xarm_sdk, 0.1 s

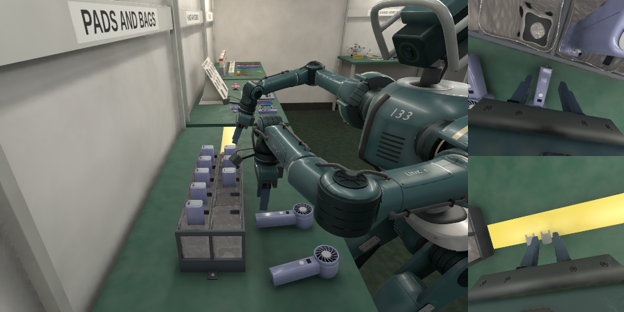R 469 -410 899, 34 -3 -94, -8 -100 0, 28. L 426 10 894, 7 0 -100, -4 -100 0, 52. Base. Camera 541 641 1351, -6 -89 -45, -100 7 -2
right.set_servo_cartesian([468.6, -409.6, 899.1, -179.9, -19.8, -4.7])
right.set_gripper_position(214)
left.set_servo_cartesian([426.1, 10.2, 894.3, -180.0, -3.7, -2.0])
left.set_gripper_position(405)
base.move(0.0, 0.0, 0.0)

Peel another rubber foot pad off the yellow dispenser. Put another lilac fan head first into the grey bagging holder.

right.set_servo_cartesian([467.7, -409.2, 893.1, -179.9, -19.8, -5.2])
left.set_servo_cartesian([426.3, 11.1, 882.3, -180.0, -3.9, -2.0])
base.move(0.1, -0.1, 0.0)
